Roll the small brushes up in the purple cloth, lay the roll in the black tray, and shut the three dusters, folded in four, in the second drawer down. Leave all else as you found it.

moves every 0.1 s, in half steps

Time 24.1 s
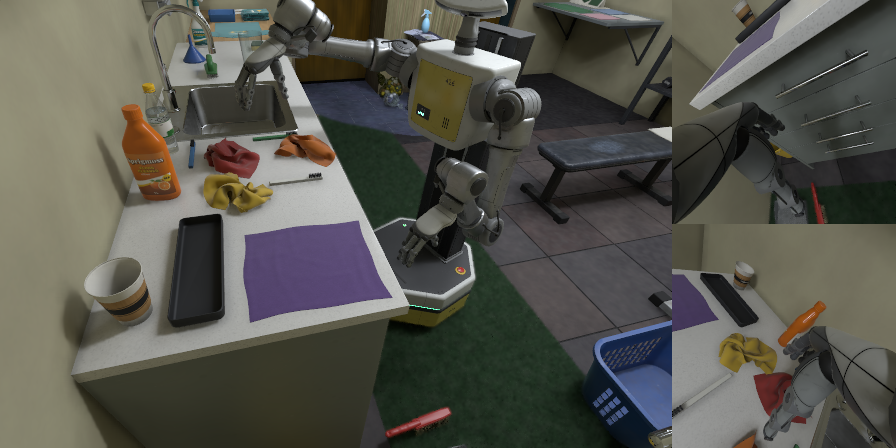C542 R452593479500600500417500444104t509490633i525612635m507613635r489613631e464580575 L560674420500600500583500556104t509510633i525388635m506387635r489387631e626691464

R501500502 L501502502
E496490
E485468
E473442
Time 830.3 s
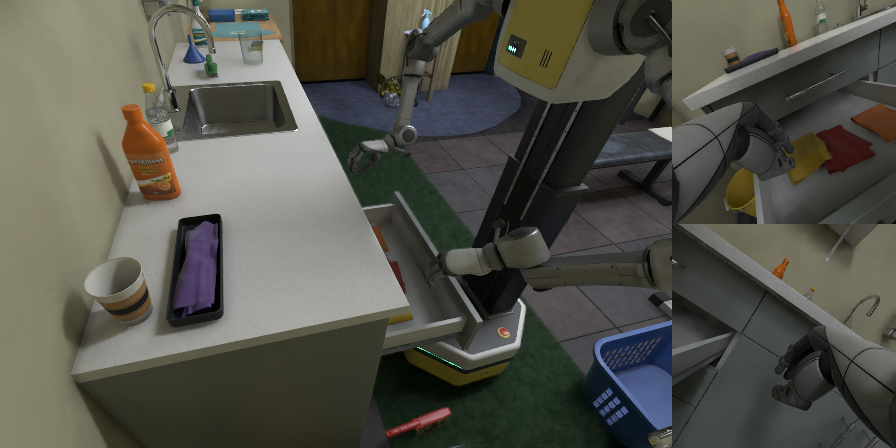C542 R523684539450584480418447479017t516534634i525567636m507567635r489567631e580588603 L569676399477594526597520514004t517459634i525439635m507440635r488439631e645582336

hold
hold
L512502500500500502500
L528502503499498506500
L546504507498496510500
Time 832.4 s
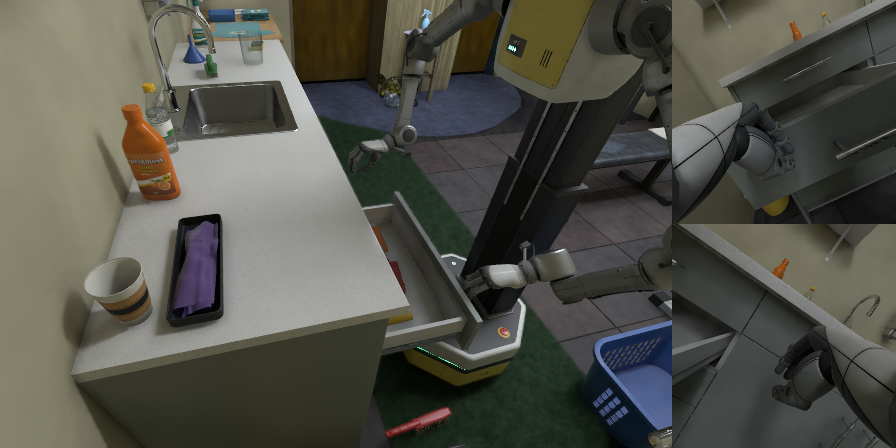C542 R523684539450584480418447478017t516534634i525567636m507567635r489567631e580588603 L599699405452587510586545524004t517459634i525439635m507440635r488439631e664602357

hold
L490502498
L482502497498500500500
L472502495498498502500
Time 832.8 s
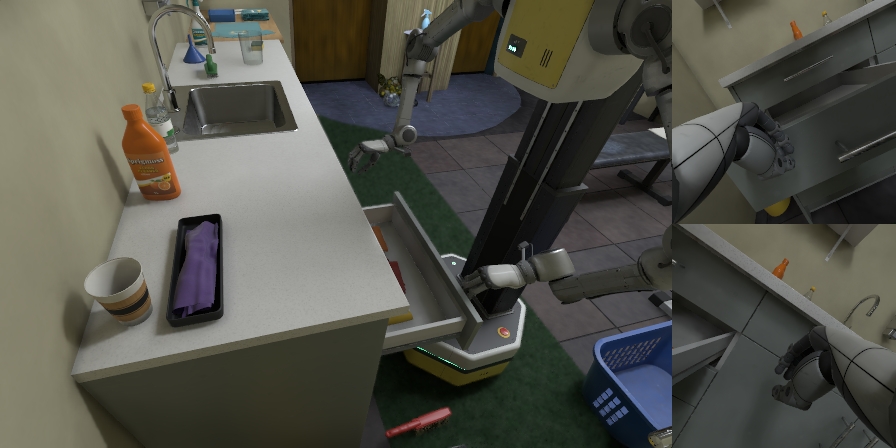C542 R523684539450584480418447479017t516534634i525567636m507567635r489567631e580588603 L597699405452587509586545524003t517459634i525439635m507441635r488439631e664602357

L465504493496498501500
L457504492496498501500m500496502
L455504491498498502500m500495502
L457504492498498502500m500494502
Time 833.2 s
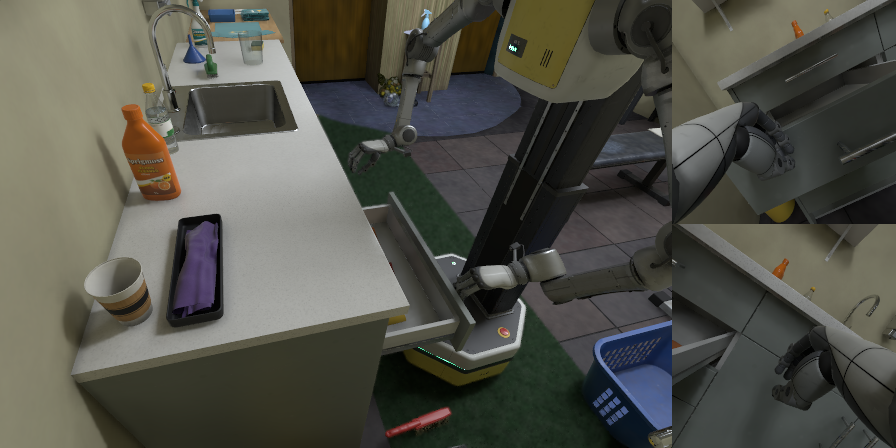C542 R523684539450584480418447479017t516534634i525567636m507567635r489567631e580588603 L591699403450586506585547524002t517459634i525439635m506443634r488439631e661603358

L457504490498498502500m500494502
L459502490498498502500m500494502
L457502490498498502500
L457502490496498501500m500494502e477500494
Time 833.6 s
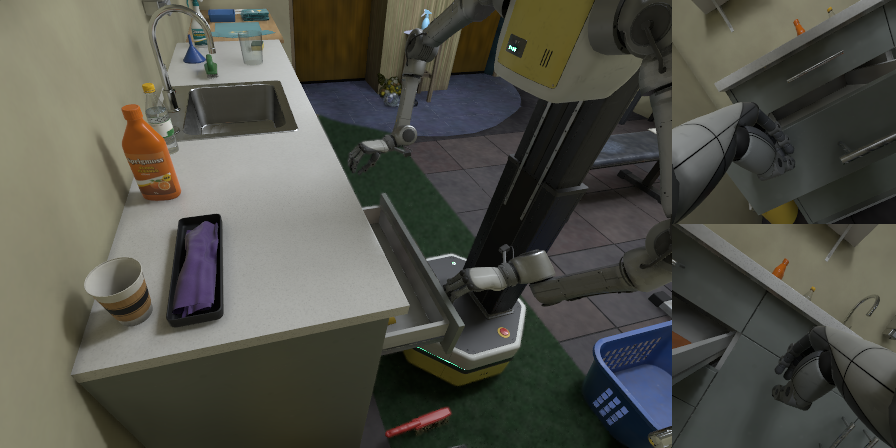C542 R523684539450584480418447479017t516534634i525567636m507567635r489567631e580588603 L583699401449586504584549525002t517459634i525439635m506442634r488439631e658605358

L457502490496498501500
L457502490498498502500m501494502
L457502490497498504500
L457502490m501493503
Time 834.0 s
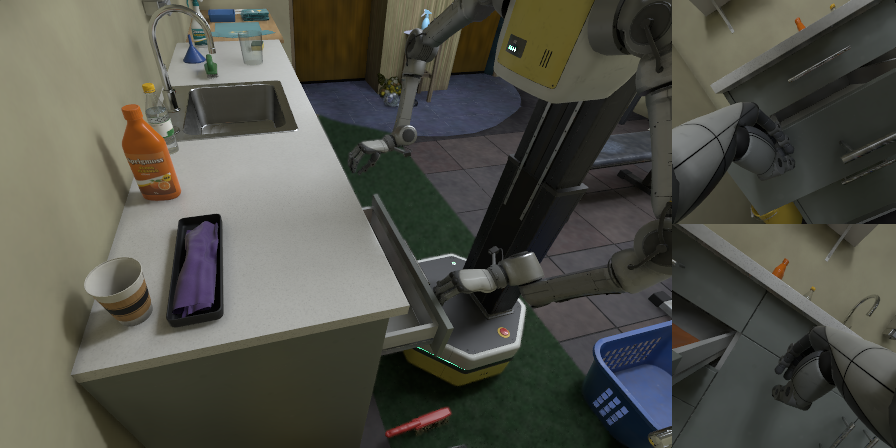C542 R523684539450584480418447478017t516534634i525567636m507567635r489567631e580588603 L575699399447585501582551525003t517459634i525439635m507441635r488439631e653606359

L457500492498498502500
L457500492498498502500
L459502492498498502500m500494502
L459502492495498503500
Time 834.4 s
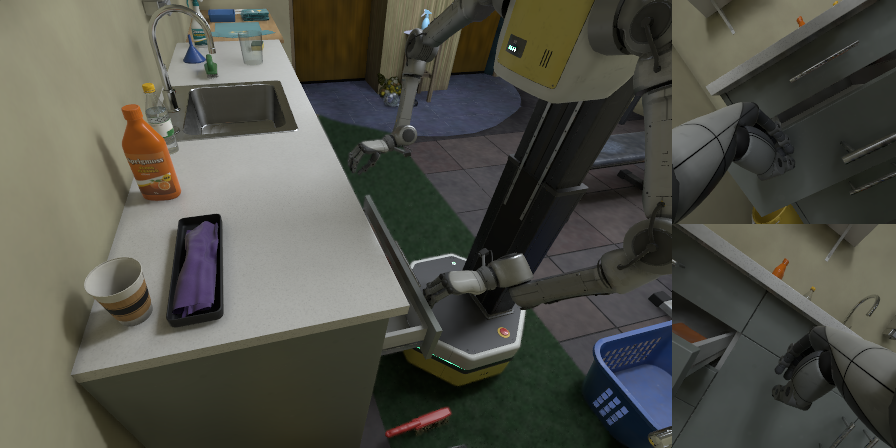C542 R523684539450584480418447479017t516534634i525567636m507567635r489567631e580588603 L568699397446584499581553525003t517459634i525439635m507440636r488439631e650607360

L457502490
L457502490498498502500
L457502490498498502500
L457502490
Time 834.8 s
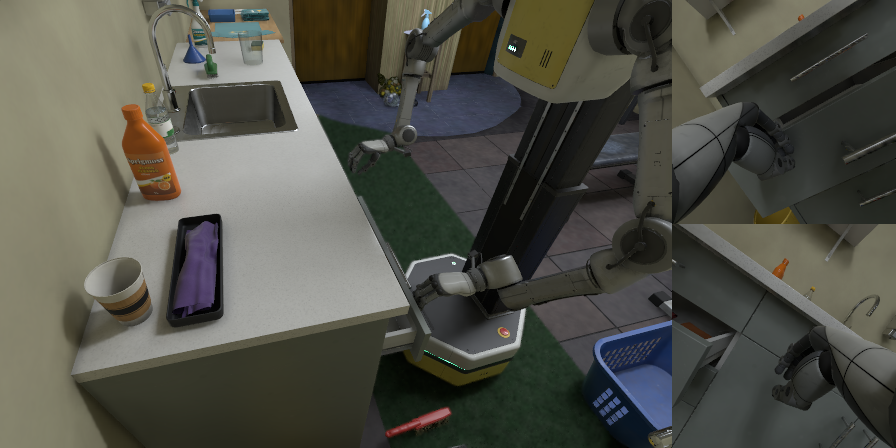C542 R523684539450584480418447479017t516534634i525567636m507567635r489567631e580588603 L560699395444583497580555525003t517459634i525439635m507440636r488439631e646609361

L457502490498500502500
L457502490497498504500
L459502490
L457502490498498502500
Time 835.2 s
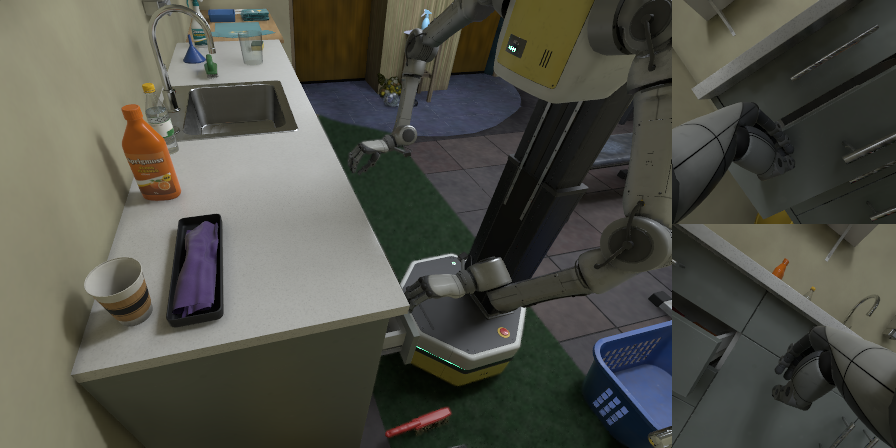C542 R523684539450584480418447479017t516534634i525567636m507567635r489567631e580588603 L553699393443582495579556525003t517459634i525439635m507440635r488439631e641610363

L457500490498498502500
L457502490497498504500m500493502
L457502490
L457502490
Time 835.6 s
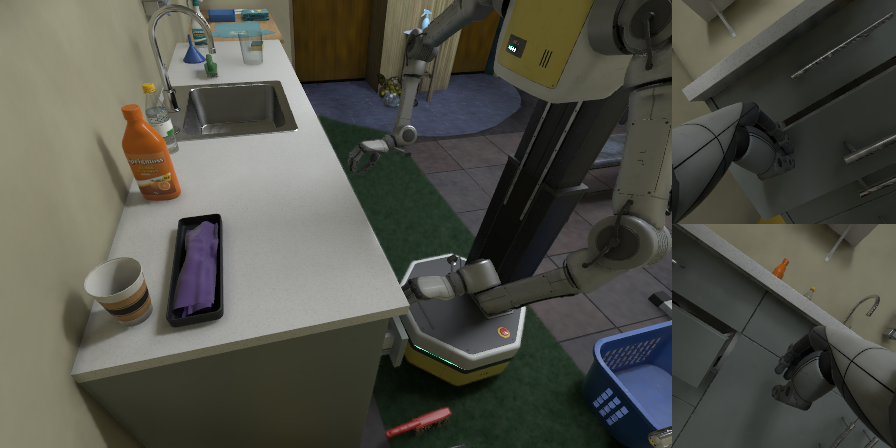C542 R523684539450584480418447479017t516534634i525567636m507567635r489567631e580588603 L545699391441581494577558525003t517459634i525439635m506440635r488439631e636611364

L457502490498498502500m500493502
L458502488497498504500
L458502488e469496500
L459502490500498502500e469496500
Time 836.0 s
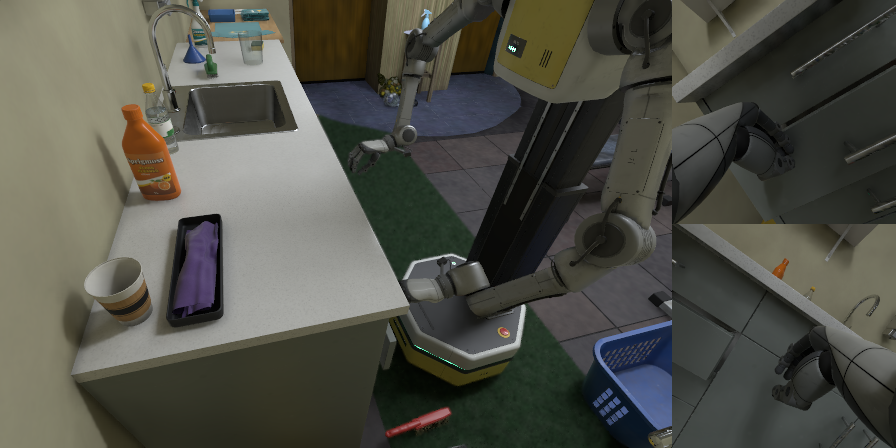C542 R523684539450584480418447479017t516534634i525567636m507567635r489567631e580588603 L537699389440580492576560525003t517459634i525439635m506440635r488439631e630611366

L459502490498498502500
L465502491
L473500493
L482502497
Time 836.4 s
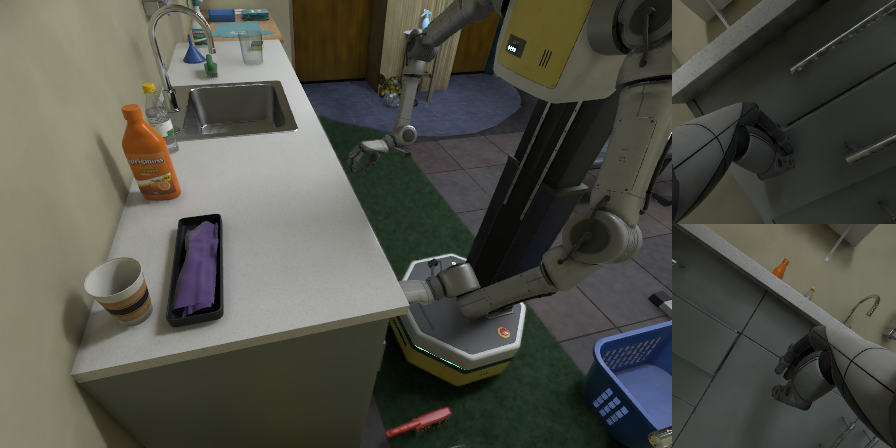C542 R523684539450584480418447479017t516534634i525567636m507567635r489567631e580588603 L531699387439579491575561525004t517459634i525439635m506439635r488439631e626611367

hold
Lm500497501
Lm500503499
L500502502500500502500m500505498
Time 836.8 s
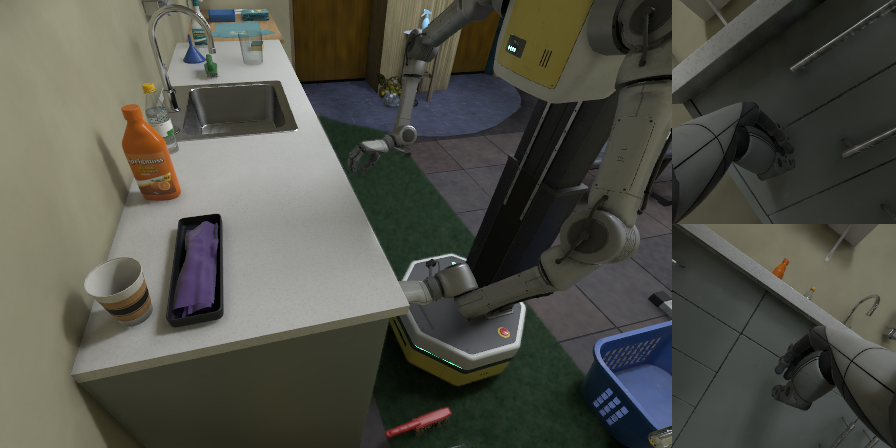C542 R523685539450584480418447479017t516534634i525567636m507567635r489567631e580588603 L530699387439579491575561525006t517459634i525439635m506435637r488439631e625611368

Lm500505498
L496504501m500503499
L492504498
L492502498
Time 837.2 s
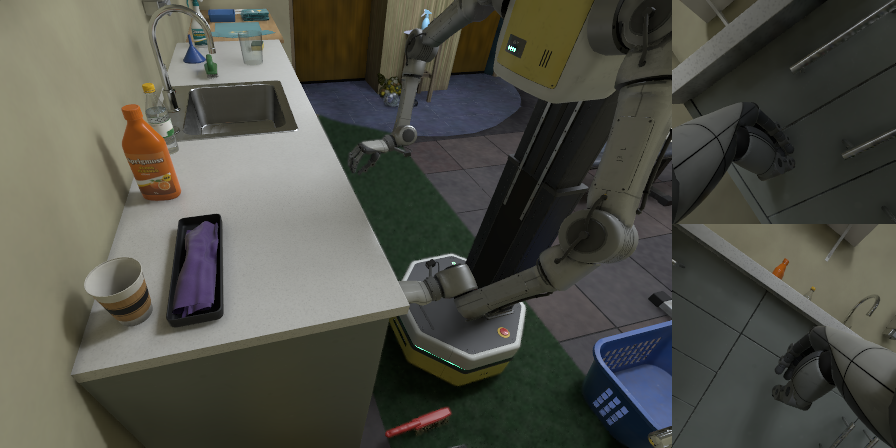C542 R523684539450584480418447479017t516534634i525567636m507567635r489567631e580588603 L529699387439578491575561525004t517459634i525439635m506440635r488439631e624611368

L492502498
L492502498
L492504500
L492504500
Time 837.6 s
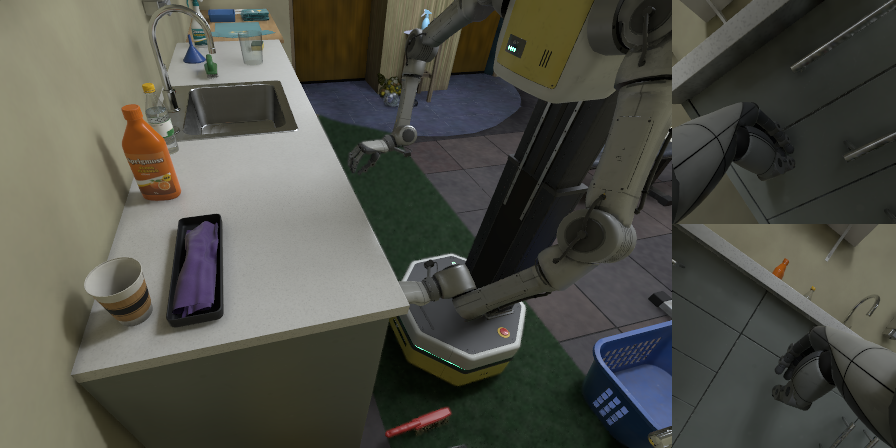C542 R523684539450584480418447478017t516534634i525567636m507567635r489567631e580588603 L528699387439578491575561525004t517459634i525439635m506440635r488439631e624611368

L492502498
L492502498
L492502498
L492504500
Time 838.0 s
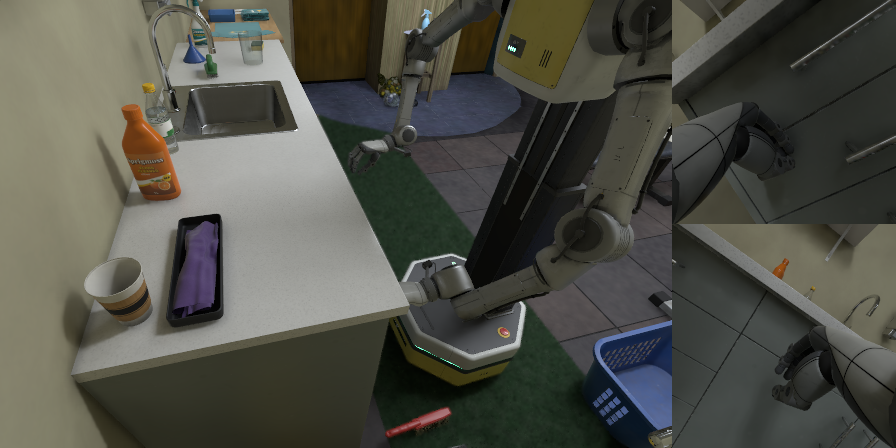C542 R523685539450584480418447478017t516534634i525567636m507567635r489567631e580588603 L527699386439578491575561525004t517459634i525439635m506440635r488439631e623611368

L492504500
L492502500
L492502498
L490504498m500497502
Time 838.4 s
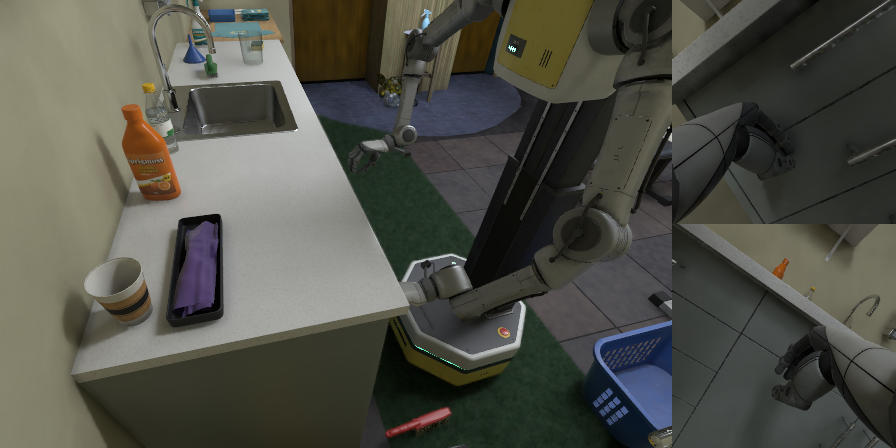C542 R523684539450584480418447478017t516534634i525567636m507567635r489567631e580588603 L526699386439578491575562525002t517459634i525439635m506443634r488439631e622611369

L490504498
L488504498m501494503
L498504500m501493503
Lm501491504
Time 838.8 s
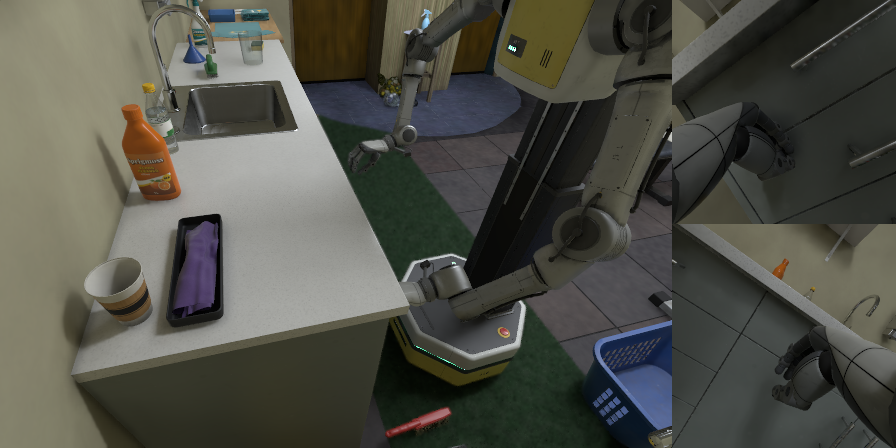C542 R523684539450584480418447478017t516534634i525567636m507567635r489567631e580588603 L526699386438578491575562525001t517459634i525439635m506444634r488440631e622611369

Lm500491503
L496504501m500492503
Lm500491503
hold
L496504499m501491503r500499500
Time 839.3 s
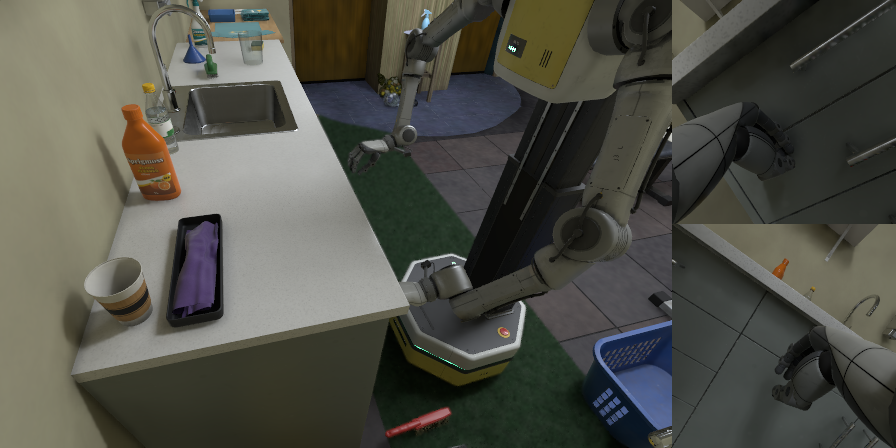C542 R523684539450584480418447479017t516534634i525567636m507567635r489567631e580588603 L526699386438578491575562525003t517459634i525439635m506442635r488440631e622611369

L502502500m501491503
R500504502 L510502502m501491503
R502504502 L515500505500500498500
L521500506m500496501
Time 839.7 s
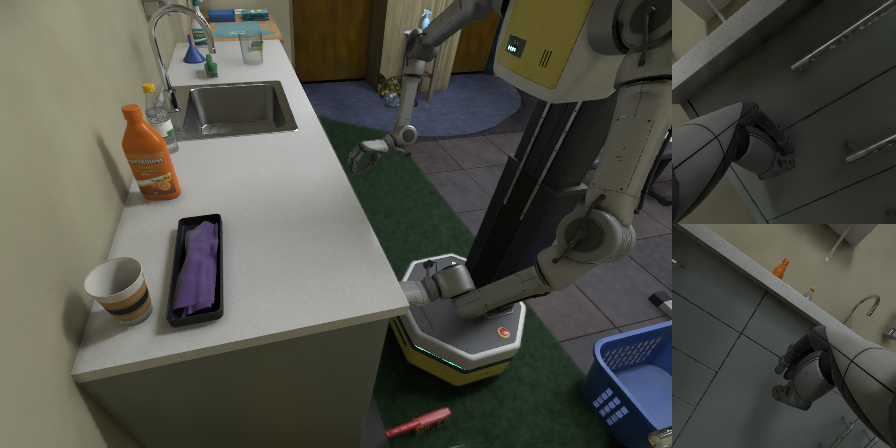C542 R523684539450584480418447478017t516534634i525567636m507567635r489567631e580588603 L528699386439579491575561525007t517459634i525439635m507433638r488439631e624611368

R502504502 L526500505500500498500m499504498
R502504502t500497500i500503500m500503500r500503500 L528500505500500498500t499504500i500496500m499503498r500497500
R502504502t499494500i500506500m500507500r500507500 L526498505500500498500t499507500i500493500m500499498r500493500
R502504502t499491500i500509500m500510500r500510500 L524496501500500498500t498510500i500490500m500493499r500490500
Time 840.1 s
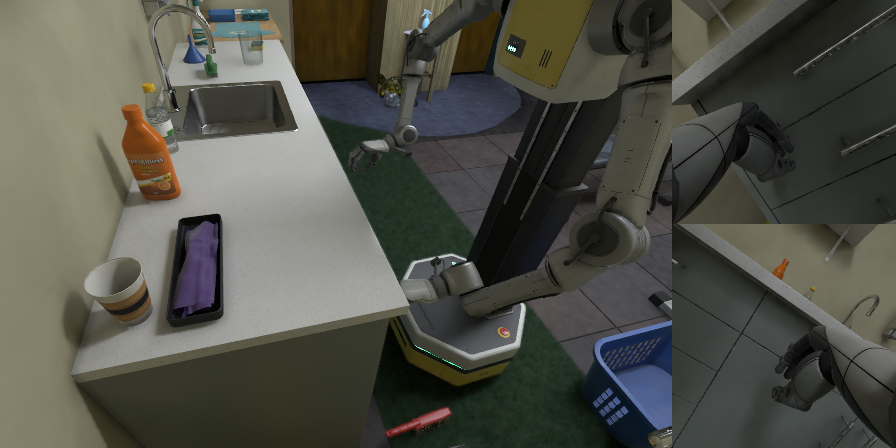C542 R524685539450584480418447478022t515532634i525570636m507570635r489570631e580588603 L534698387440580491576560526011t516463634i525436635m506435636r488436631e629611366

Rt498490500i500511500m500511500r500511500 L523496498500502498500t498511500i500489500m500490499r500490500
R500504502t498489500i500511500m500511500r500511500 L525494499500502498500t498511500i500489500m500489500r500489500
R500502502t498489500i500511500m500510500r500510500 L523492498501502496500t498511500i500489500m500489500r500489500
R502502502t498489500i500511500m500510500r500510500 L523492496t498511500i500489500m500489500r500489500
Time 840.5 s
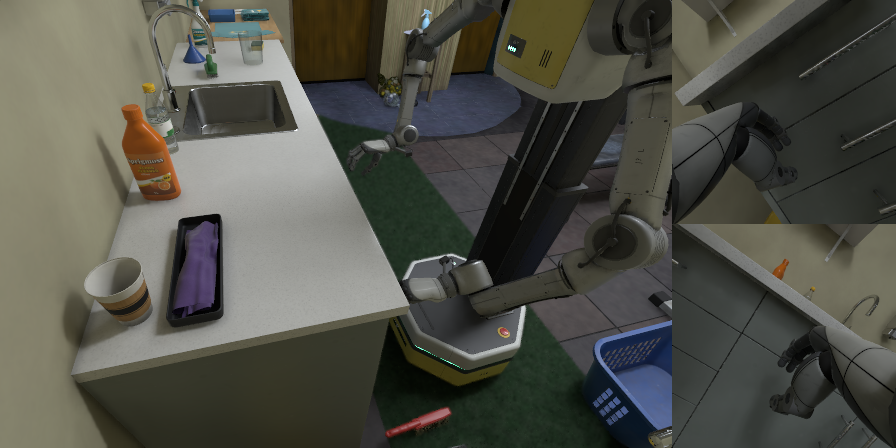C542 R524684539450584480418447478049t513519634i525583636m507584635r489584632e580588603 L539696387442581492577558525038t514476634i525422635m507422635r488422631e634609362

R502504502t498489500i500511500m500511500r500511500 L523494496500502498500t498511500i500489500m500489500r500489500
R502504502t498489500i500511500m500511500r500511500 L523494498500502498500t498511499i500489500m500489500r500489500
Rt498489500i500511500m500511500r500511500 L523492498502502498500t498511499i500489500m500490500r500489500
R500504502t498489500i500511500m500511500r500511500 L523492496502502498500t498511500i500489500m500490500r500489500
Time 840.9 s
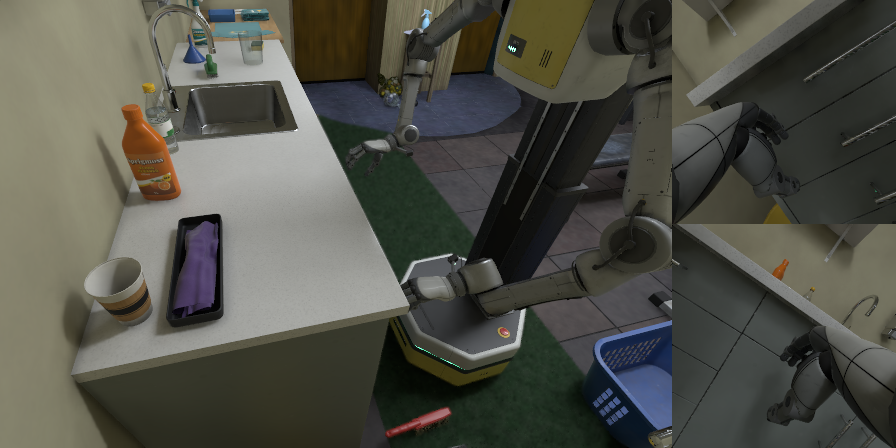C542 R525684540450584480418447478077t511505634i525598636m507598636r489598632e581588604 L545694386443582493578557525066t512490634i525408635m507408635r488407632e638607358

R502504502t498489500i500511500m500511500r500511500 L523492498500502498500t498511500i500489500m500489500r500489500
Rt498489499i499507500m500511500r500510500 L523492498501502496500t498511500i500490500m500489500r500489500
R502504502i499506499m500508500r500508500 L523492498t498510500i500490500m500489500r501490500
Ri500504499 L523492496500502498500t498510499i500492500m500490500r501491500
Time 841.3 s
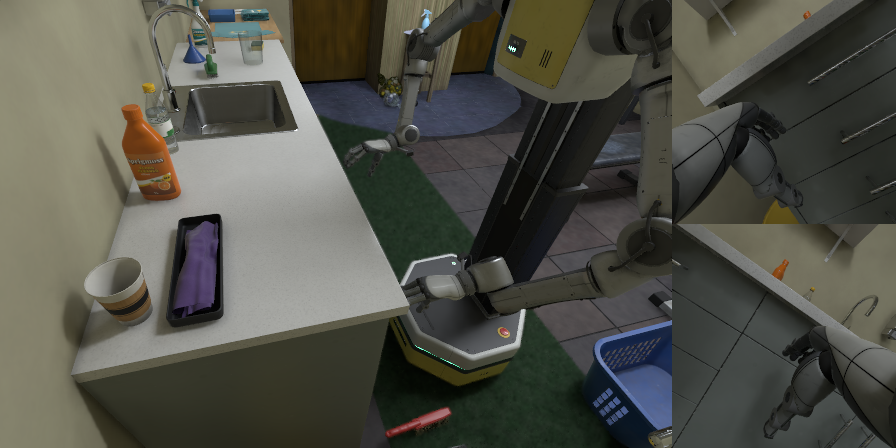C542 R525684540450584480418447478103t509491633i525610636m507611636r489612632e581588604 L550692386444583495580555524094t510504634i525394635m507394635r488393632e642604355

R502504502 L523494496500502498500t499506499i500494500r500493500
L523494496500502498500
R502504502 L523492498500502498500
L523492498501502496500e514478478
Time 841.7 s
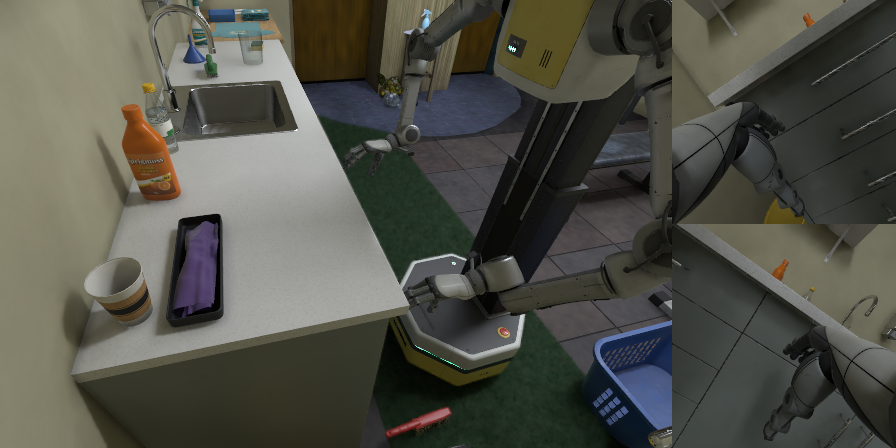C542 R526684540450584480418447479104t509490633i525612635m507613636r489614632e581588604 L555689385445584496581554523104t509510633i525389635m507388635r488386632e646601352

R502504502 L523492496
L523492496502502498500
R502504502 L525494499502502498500
L523494498501502496500
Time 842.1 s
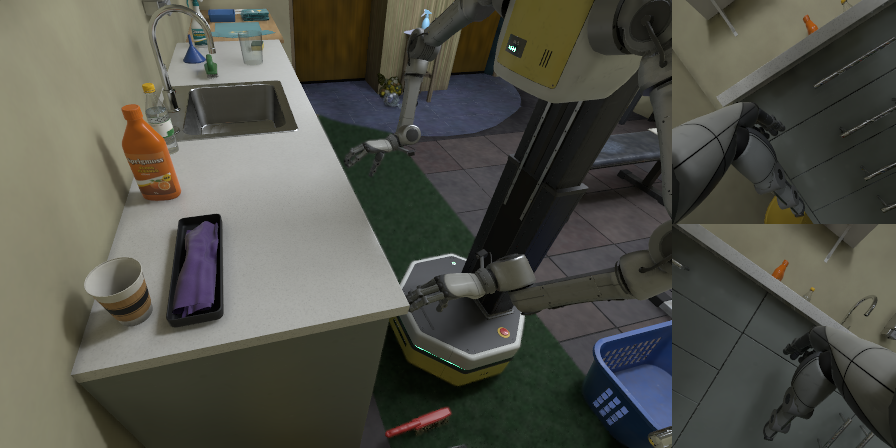C542 R527684540450584480418447479104t509490633i525613635m507613636r489614632e582588604 L561687384447585497582552523104t509510633i525389635m507388635r488386632e649598349

R502504502 L523492498
L523492496500502498500
R500504502 L523492498502502498500
R500504502 L521494498
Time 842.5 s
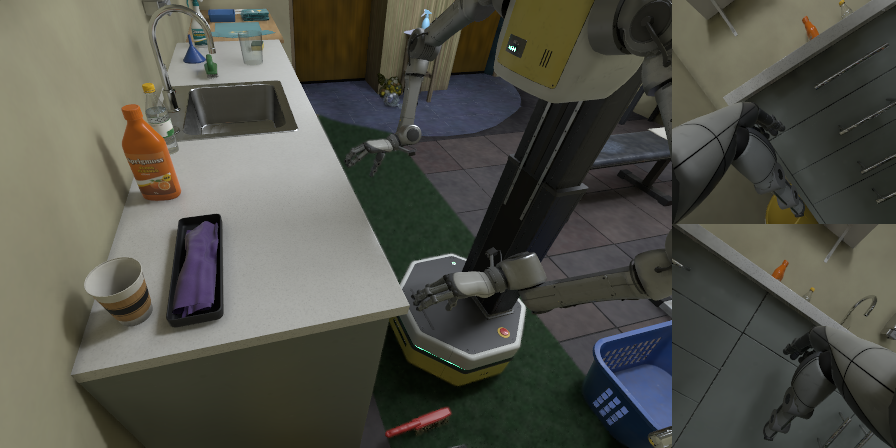C542 R527684540450584480418447479104t509490633i525613635m507613636r489614632e582588604 L566685383448586498583551522104t509510633i525389635m507388635r488386632e653595346

R502504502 L516496499500502498500
L511498498
hold
hold
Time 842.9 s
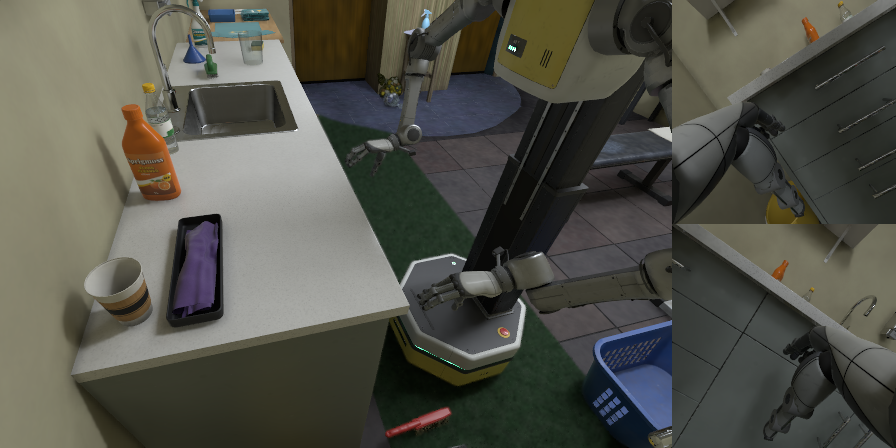C542 R528684540450584480418447479104t509490633i525613635m507613636r489614632e582587604 L569684383449586499584550521104t509510633i525389635m507388635r488386632e655593345

hold
hold
hold
hold
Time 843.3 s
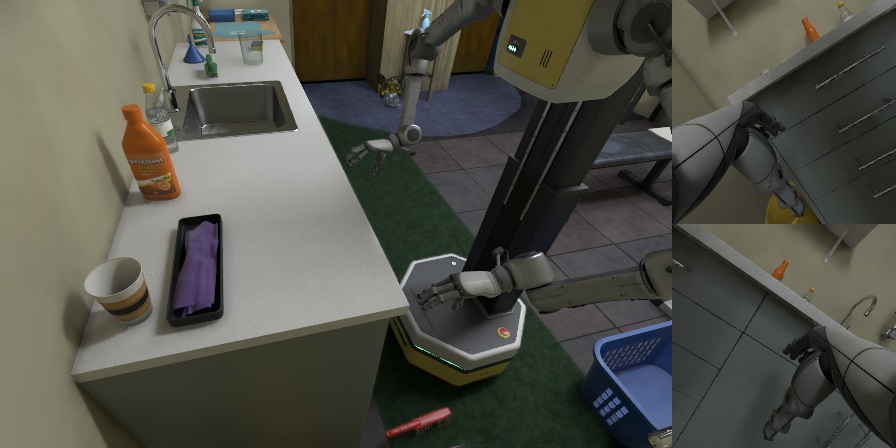C542 R528684540450584480418447479104t509490633i525613635m507613636r489614632e582587604 L569684383449586499584550521104t509510633i525389635m507388635r488386632e655593345

hold
hold
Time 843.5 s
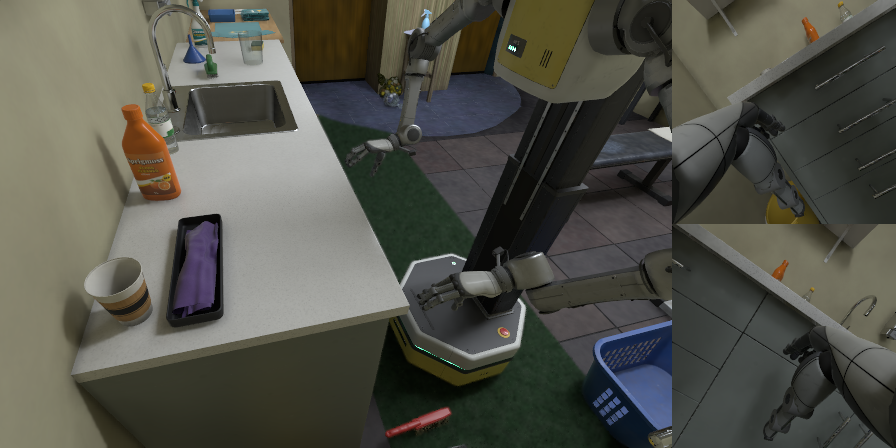C542 R528684540450584480418447479104t509490633i525613635m507613636r489614632e582587604 L569684383449586499584550521104t509510633i525389635m507388635r488386632e655593345

hold
hold
hold
hold
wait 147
done
